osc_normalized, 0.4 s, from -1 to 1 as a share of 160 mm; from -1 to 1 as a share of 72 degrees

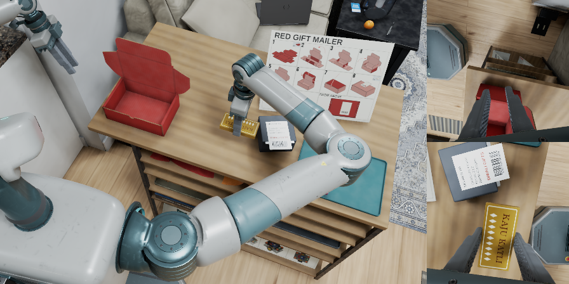R 578 -309 1012, 0 0 -100, -99 13 0, 58. L 665 298 1041, -5 -34 -94, 97 20 -12, 29. Base. Camera -106 -340 2003, 51 9 -85, 21 -98 3

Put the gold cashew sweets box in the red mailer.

[0.128, 0.691, -0.014, 0.000, 0.000, 0.000, 0.19, 0.000, 0.004, -0.001, 0.000, 0.000, 0.000, 0.55, 0.000, 0.000, 0.000]
